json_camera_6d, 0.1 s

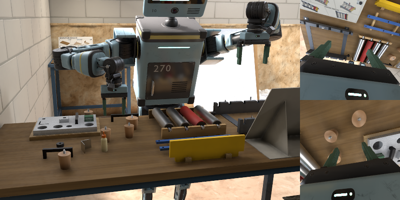R -157 54 1316, -2 96 27, -98 3 -20, 70. L 436 -165 1274, 0 96 27, -98 6 -19, 110. Base. Camera 1363, 1 -96 -27
{"right": {"position": [-0.157, 0.054, 1.316], "rotation": [0.206, 0.270, -0.941, -0.978, 0.034, -0.204], "gripper": 0.070}, "left": {"position": [0.436, -0.165, 1.274], "rotation": [0.202, 0.266, -0.943, -0.979, 0.056, -0.194], "gripper": 0.110}, "base": [0.000, 0.000, 0.000]}

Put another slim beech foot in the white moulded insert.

{"right": {"position": [-0.117, 0.060, 1.299], "rotation": [0.206, 0.267, -0.941, -0.978, 0.036, -0.204], "gripper": 0.070}, "left": {"position": [0.436, -0.165, 1.274], "rotation": [0.202, 0.267, -0.942, -0.979, 0.055, -0.194], "gripper": 0.110}, "base": [0.000, 0.000, 0.000]}
